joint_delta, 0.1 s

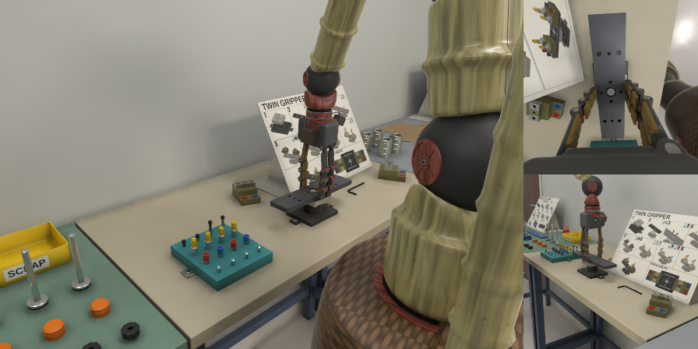R joints 41 14 33 99 1 33 -121, 423 -336 82, 1 0 -100, -98 18 -1, 57. Torso joints 263. Camera -35 507 504, 55 -74 -38, -80 -60 1

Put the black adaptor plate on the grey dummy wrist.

R497501499499491503510514
